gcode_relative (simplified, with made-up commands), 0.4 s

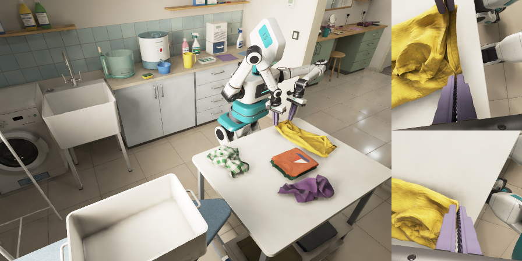R 271 5 64, 6 20 -98, -100 -5 -7, 5. L 289 141 64, 2 -17 -99, -99 13 -4, 3. Base. Camera 1045 -1205 952, -68 46 -57, 58 82 -3

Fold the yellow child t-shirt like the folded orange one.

T1 G91 G1 X38.9 Y1.3 Z43.7 A0.1 B-1.7 C0.8 S6.4
T2 G91 G1 X36.3 Y1.5 Z43.6 A-0.2 B-2.0 C0.0 S1.2
